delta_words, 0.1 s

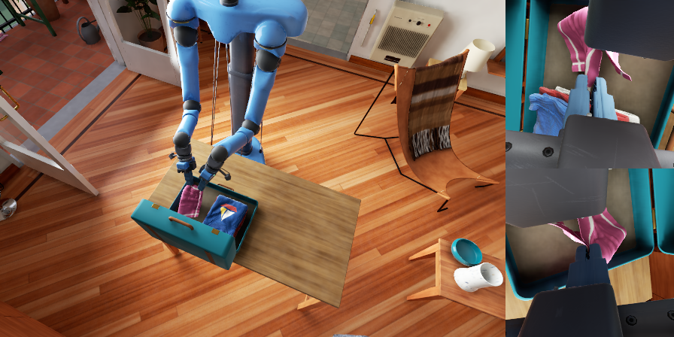R -266 1162 630, 10 83 -55, -33 -49 -81, 2. L -205 1160 603, -43 84 -32, 34 48 81, 7. Base. Camera 1310, 4 85 53, 100 -4 0

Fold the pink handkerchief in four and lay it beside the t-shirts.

R right 0 tipaway 0 close 2 L right 1 up 1 close 1 B500500500
